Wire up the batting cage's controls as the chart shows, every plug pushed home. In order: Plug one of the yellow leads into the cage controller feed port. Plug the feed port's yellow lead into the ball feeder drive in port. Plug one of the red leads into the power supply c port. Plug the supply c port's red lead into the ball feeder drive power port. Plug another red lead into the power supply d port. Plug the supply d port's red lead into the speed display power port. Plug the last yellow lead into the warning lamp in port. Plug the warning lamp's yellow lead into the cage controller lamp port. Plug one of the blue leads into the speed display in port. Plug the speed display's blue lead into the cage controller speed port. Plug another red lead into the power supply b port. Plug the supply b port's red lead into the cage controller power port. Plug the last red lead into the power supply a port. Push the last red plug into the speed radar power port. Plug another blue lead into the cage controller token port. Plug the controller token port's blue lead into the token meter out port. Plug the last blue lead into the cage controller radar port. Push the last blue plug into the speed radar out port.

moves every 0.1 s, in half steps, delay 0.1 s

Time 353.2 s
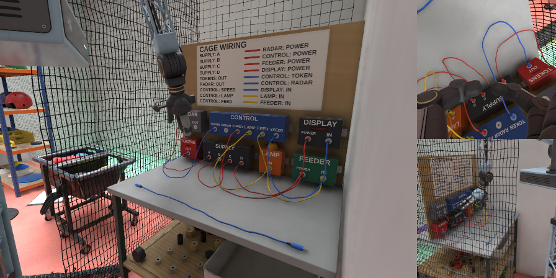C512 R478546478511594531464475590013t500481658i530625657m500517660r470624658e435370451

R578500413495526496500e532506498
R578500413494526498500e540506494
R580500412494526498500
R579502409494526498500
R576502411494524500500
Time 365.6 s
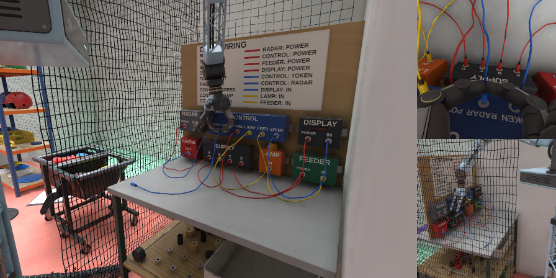C512 R515550508513599503414510549000t500486659i530627655m500508661r470626656e501394430

hold
R504496508
hold
hold
hold
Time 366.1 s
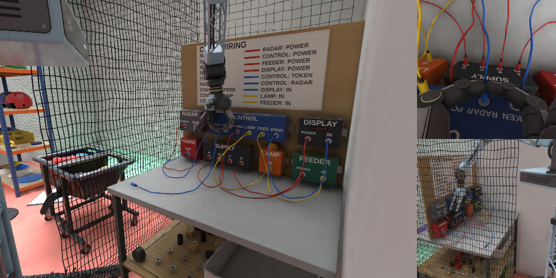C512 R515550509513599503414510549000t500486659i530627655m500508661r470626655e501394430

hold
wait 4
R506498508
R507498513
R510498516
R509496518
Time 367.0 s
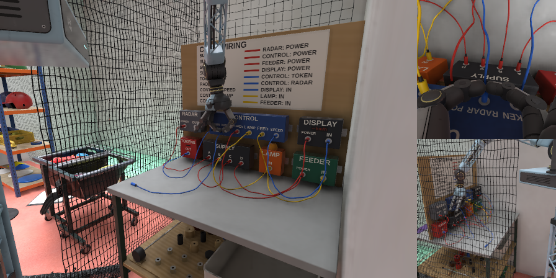C512 R516550510513599503414510549000t500486659i530627655m500508661r470626655e501395430

hold
hold
R505498510
R501498503
R499498502
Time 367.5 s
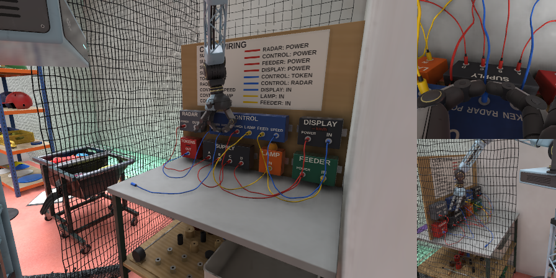C512 R516550510513599503414510550000t500486659i530627655m500508661r470626655e501395431

hold
hold
R501498498t500500499i500498502m500504499r500498502
R497498495t500496498m500509498
R492494487t500494498m500511498e500490494
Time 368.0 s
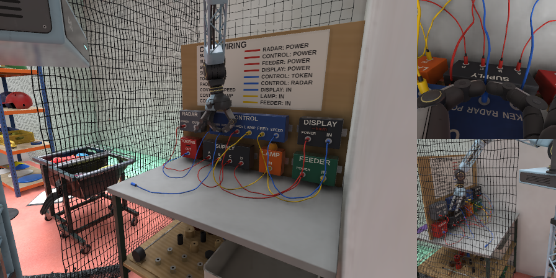C512 R516550509514599503414510549000t500486659i530626656m500510661r470626656e501394430

R484488478t500494499m500507499e499480489
R477478466t500497500m500502500
R473466460m500499501
R466462454505496504500t500500501
R465462451509488505500
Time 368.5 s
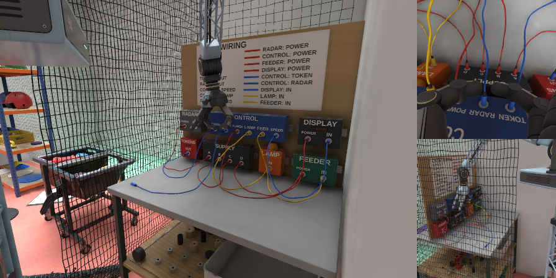C512 R511545502514599504413510549013t500481657i530625657m500517660r470624657e499387427

R464470453514482509500
R461480458517478512500
R451494464521474513500
R439506466521472513500
R432520470521470513500
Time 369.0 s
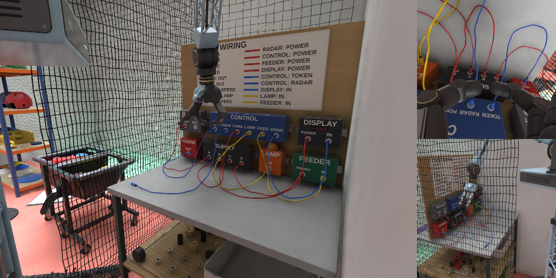C512 R500540492504598521406496533013t500481658i530625657m500517660r470624657e500374416

R428530475519468512500
R439530481514472509500
R452524485509480505500
R460518487506484502500
R464518489506484502500
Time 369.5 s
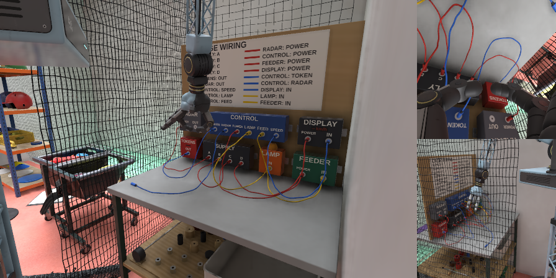C512 R484546486490594533401486509013t500481658i530625657m500517660r470624657e494372421

R460520487506482500500e460506542
R445528481505476497500e453512550
R431534478506470494500e444516558
R421538479506466489500e438522562
R419540477504464487500e437526562
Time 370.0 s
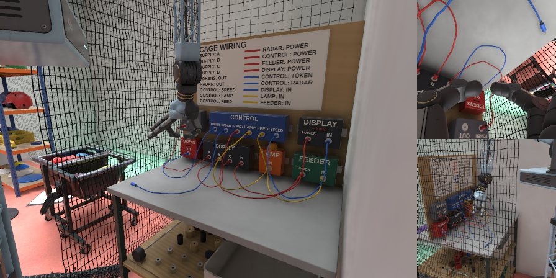C512 R470553482485592535401489488013t500481658i530625657m500517660r470624657e480374434

R418540474503462484500e435526559
R418540474501462484500e432528556
R416542474497464484500e418530560
R414542473493464487500e401530561
R412542472490462491500e400532557
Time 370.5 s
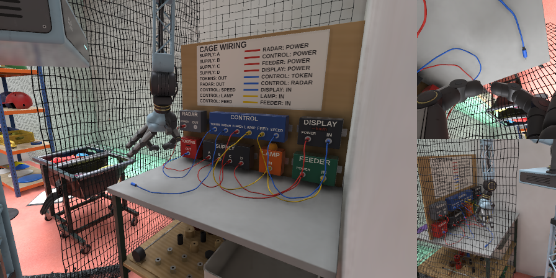C512 R449563475486594531410501456013t500481658i530625657m500517660r470624657e463381449

R414542475486462491500
R419540477483464493500
R423540478480466496500
R437546480478470495500
R458552487480474496500
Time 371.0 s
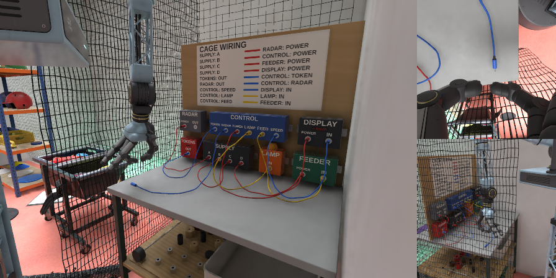C512 R428574468484598513429498429013t500481658i530625657m500517660r470624657e441389461

R475556492488482498500
R492552498
R499534497
hold
R502500501
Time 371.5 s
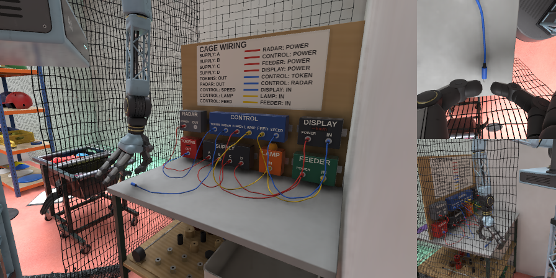C512 R424586467485599504437493423013t500481658i530625657m500517660r470624657e439401466

hold
hold
hold
R509520492500498500500t500499500m500502500
R516540484
R516548484498498499500m500501500
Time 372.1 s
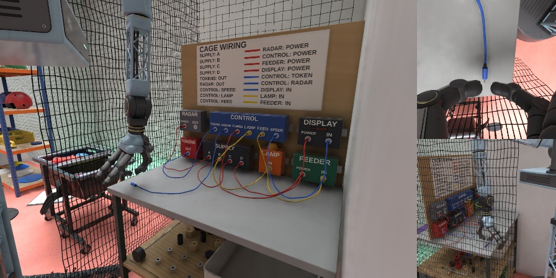C512 R425587466485599504437494423013t500481658i530625657m500517660r470624657e439402467

R510542488500498500500t500499500
R506538494
R503534497
R500520500
hold
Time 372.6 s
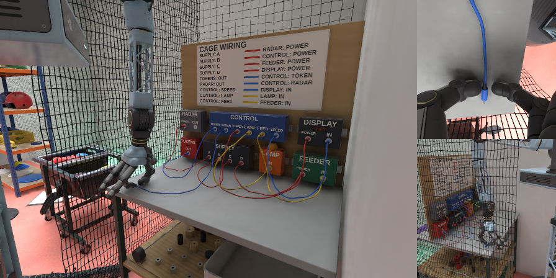C512 R427598464485599503438493422015t500480658i530625657m500518660r470624657e439414470

hold
Rt500502501m500496500
Rt500504501m500495500
Rm500495500
Rt500503501m500495500
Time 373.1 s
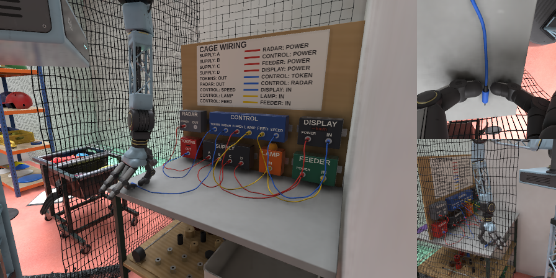C512 R427598464485599504438494422010t500482657i530625657m500515660r470624657e437414470

Rt500503501m500495500
Rt500503501m500495500
Rt500503501m500496500
Rt500500499m500497498r500499501
Rt500502499i500498502m500494497r500497503
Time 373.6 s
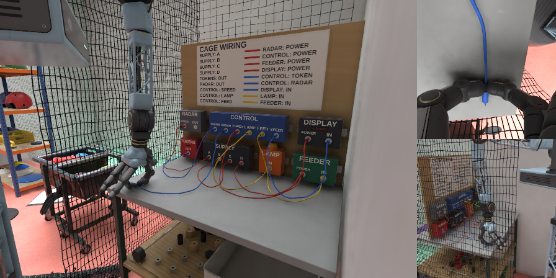C512 R427598464485599504438494422000t500486658i530625657m500510660r470624657e437414470

Ri500496503r500496503
R504492495i500496503
R512472487i500497502r500498502
R522452482t500503499i500495504r500496503
R527440481i500493505m500495497r500494505
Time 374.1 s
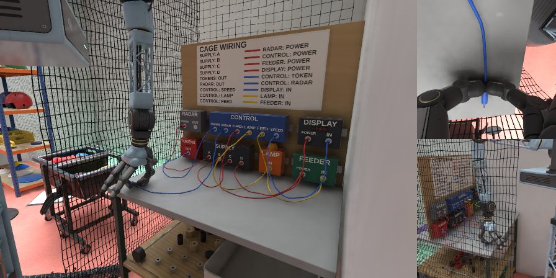C512 R429595462485599504438494422000t500486657i530619661m500508660r470620661e440409468

R529440488500506500500t500504498i500492506m500494497r500494505
R529444501498516499500i500492505m500493496r500492505
R528448517499526497500t500505498i500492505m500492496r500495504
R531446535501534498500i500492505r500495503
R533446548501538498500t500506497i500492505m500491495r500494504
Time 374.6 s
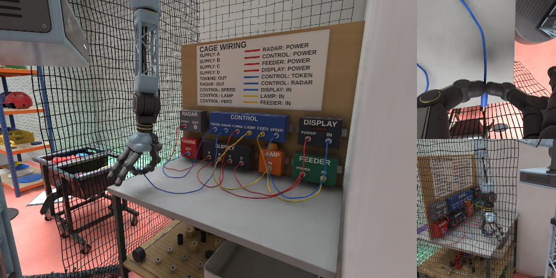C512 R436582462486599505430494428000t500486657i530609669m500508660r470611668e446397463

R533446554501540498500i500492504m500490494r500498501
R535448555501540498500t500507496i500494503m500489493
R533448556501540498500m500488493
R534448557500540500500t500508496i500500501r500507495
R533448556500540500500t500508495i500502499m500487492r500507495
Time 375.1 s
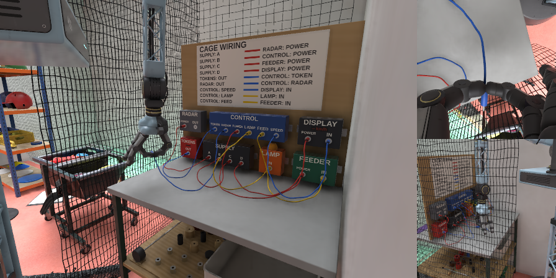C512 R445567477492599510408496460000t500487658i530599674m500508660r470604673e457382453

R534448557501538498500t500509495m500486491r500507495
R533448556499538497500m500485491
R532446558499540497500t500510494m500484490
R533448554499540497500i500499500r500506496
R534448557501538498500t500511494i500498501m500483489r500505497
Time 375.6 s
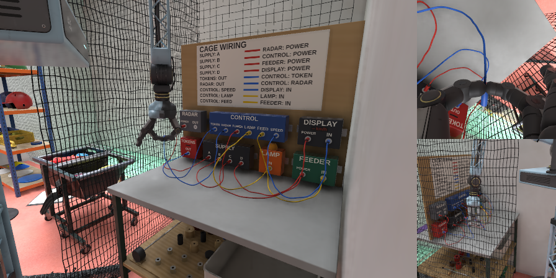C512 R452555491496599511400497491000t500487658i530600673m500508660r470605672e458375448

R534452559499538497500
R537462562499540497500t500512493i500497502m500481488r500502498
R540476565499540497500
R542494568499540497500i500497501r500499501
R541512570499538497500i500498501m500480487r500494503e482538532
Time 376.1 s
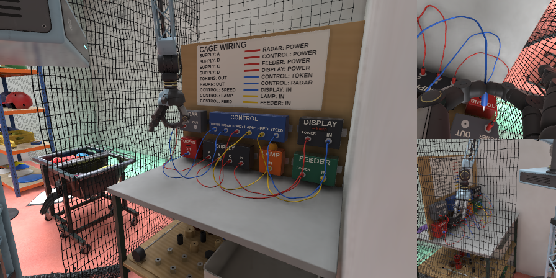C512 R462544506502599510404499527000t500487658i530597675m500508661r470608670e456372446

R542524568501532498500e489550536
R539532563500520500500e502556532
R536534553t500513492i500499500r500495502e511554526
R529536543501502498500r500494503e514552523
R518528529t500511493i500499500m500482488r500494503e510536516
